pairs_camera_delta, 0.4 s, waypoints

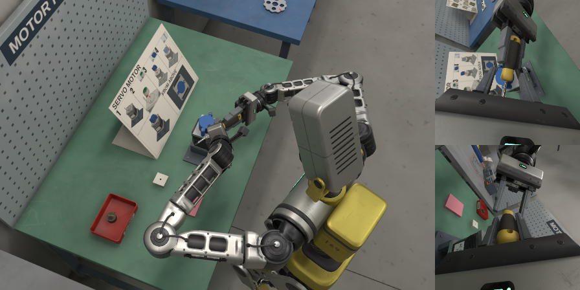R 34 -75 1438, -73 53 -44, -1 -64 -77, 33. L 12 -55 1414, 2 -43 90, 37 84 39, 51. Base. Camera 1442, 4 -49 -87

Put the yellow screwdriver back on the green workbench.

R: position x=+0 y=+0 z=+0 rotation rx=+0.0 ry=-0.1 rz=+0.0 grip=-10 | L: position x=-1 y=-2 z=+6 rotation rx=+0.1 ry=+0.0 rz=+0.0 | base forward=+0 left=+0 turn_left=+0.0
